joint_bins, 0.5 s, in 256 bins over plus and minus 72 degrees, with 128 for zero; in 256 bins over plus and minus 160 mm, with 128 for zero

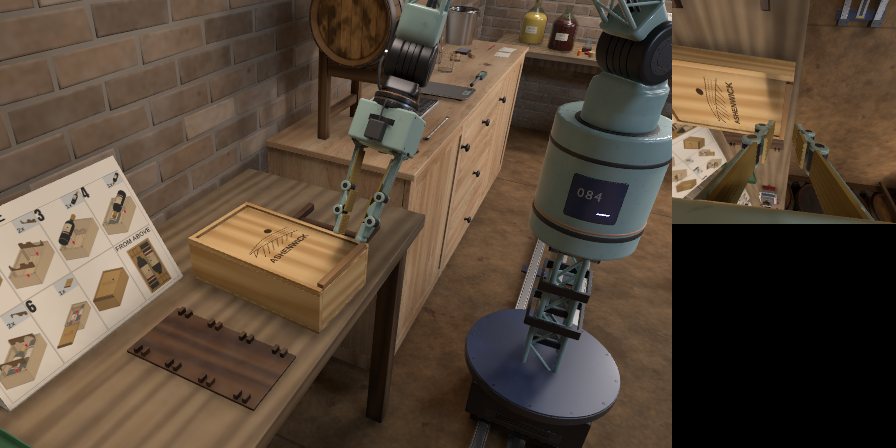R joints 42 41 126 -49 -21 14, 652 -434 188, 50 -9 -86, 10 99 -4, 37. Torso joints 241. Camera 1475 -87 730, -78 -36 -52, -44 90 3

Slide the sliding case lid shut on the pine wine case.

130 112 137 109 131 146 53 128
